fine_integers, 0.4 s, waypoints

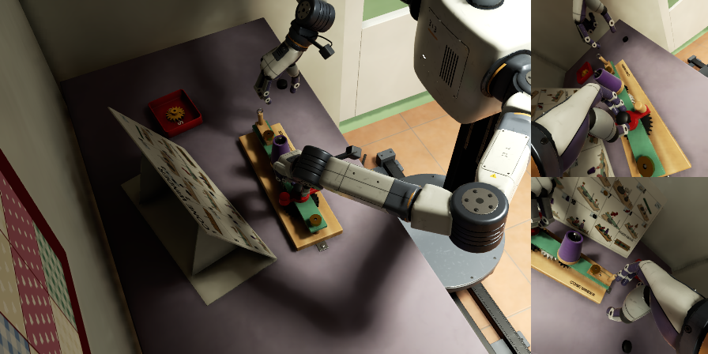R 464 -177 141, 0 0 -100, 100 0 0, 54, tips 15 12 125, 24 82 125, 6 81 126, -10 41 65, -21 39 59. L 525 72 92, 0 0 -100, 0 100 0, 22, tips 15 -26 124, 24 -62 125, 6 -64 125, -10 -43 56, -22 -42 51. Base. Camera 866 853 1252, -19 -57 -80, -92 39 -6
46394,-17705,14082,-22214,-22186,-76,5445,1518,1198,12451,2400,8154,12537,605,8133,12550,-1015,4091,6533,-2114,3950,5887,52531,7222,9219,8,31407,6,2226,1496,-2563,12448,2370,-6218,12543,592,-6360,12499,-1006,-4330,5587,-2186,-4194,5100,0,0,0

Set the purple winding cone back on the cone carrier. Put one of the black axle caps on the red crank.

42544,-26120,10205,-22225,-22181,-9,5488,1528,1128,12442,2395,8175,12532,603,8123,12553,-1014,4008,6559,-2143,3955,5834,52487,7231,8770,17,31409,18,713,1701,-4491,11937,2188,-5129,12167,582,-5661,12212,-1021,-4358,5569,-2148,-4192,5098,0,7,-1
